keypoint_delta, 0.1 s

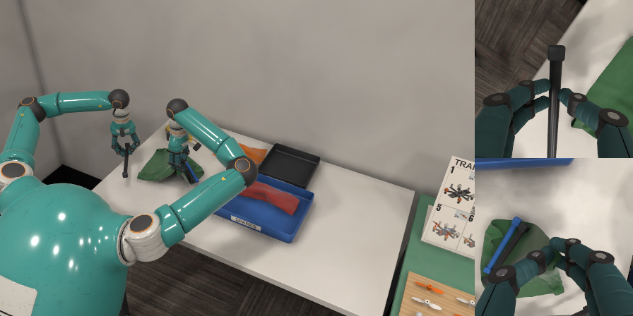R -148 1038 1200, 1 100 -1, -44 0 -90, 0, tips 0 -7 146, 12 3 147, -12 4 148. L -369 1098 1349, 0 100 3, 99 0 13, 8, tips 0 13 146, 12 -11 147, -12 -11 147. Base. Camera 1163, 3 64 77, 100 -5 0

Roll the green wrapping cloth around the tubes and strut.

R500500500t500527483i500479489m500476487 L501504502493500497508500505t500484493i500514494m500512495 B500500500
